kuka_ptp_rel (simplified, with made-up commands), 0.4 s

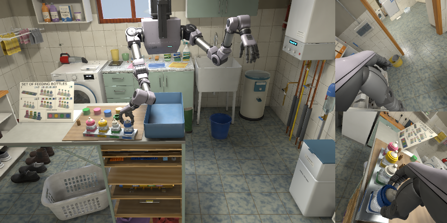R joints 49 -5 32 -33 -104 126, 583 -315 109, 0 0 -100, -55 -83 0, 51, tips 13 12 125, 23 78 125, 5 79 126, -12 43 56, -28 40 51. L joints 57 26 95 27 -114 3, 593 425 471, 0 0 -100, -100 0 0, 96, tips 15 12 123, 26 -105 124, 5 -106 125, -16 -106 122, -40 -102 103. Torso joints 788. Base. Camera 1880 -245 851, -88 13 -47, 16 99 -3

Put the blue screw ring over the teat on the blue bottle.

R: PTP_REL {A1 -17.33, A2 -1.27, A3 29.49, A4 -8.69, A5 14.95, A6 -42.71}
R: GRIP(65.3)
R: SET_thumb({thumb_x 1.5, thumb_y -8.6, thumb_z -0.6})
R: SET_index({index_x 1.2, index_y 8.7, index_z 0.1})
R: SET_middle({middle_x 0.0, middle_y 10.0, middle_z -0.7})
R: SET_ring({ring_x -0.1, ring_y -1.1, ring_z 4.5})
R: SET_little({little_x -0.2, little_y -1.1, little_z 3.1})
L: PTP_REL {A1 0.03, A2 -0.05, A3 -0.07, A4 -0.05, A5 0.06, A6 -0.03}
